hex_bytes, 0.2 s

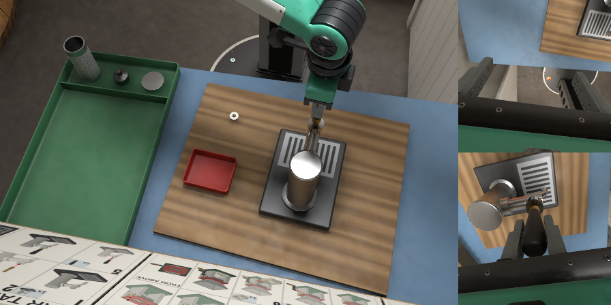R 124 713 448, 1 100 0, 30 -1 95, 26. L 389 566 423, 0 100 0, -95 0 30, 110. Camera 1785, -6 89 44, 100 6 0

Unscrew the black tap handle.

7FF8008008017FC2BDFFF7FF7FF800800800800000
